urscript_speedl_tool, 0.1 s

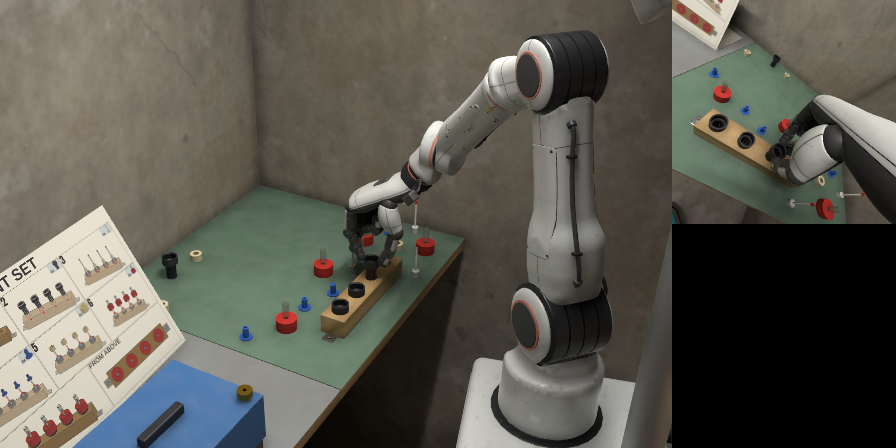R 67 866 1396, 0 100 0, -88 0 48, 15, tips 21 41 176, 22 91 178, 9 64 89, -14 60 80, -31 60 72. Base. Camera 959, 0 49 87, 100 1 0

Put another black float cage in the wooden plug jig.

speedl(in_tool([0.002, -0.001, 0.026, 0.00, 0.00, 0.00]), a=5)
rq_move(255)
set_thumb([0.009, 0.008, -0.002])
set_index([0.000, 0.000, 0.000])
set_middle([0.000, 0.000, 0.000])
set_ring([0.000, 0.000, 0.000])
set_little([0.000, 0.000, 0.000])
set_base([0.000, 0.000, 0.00])
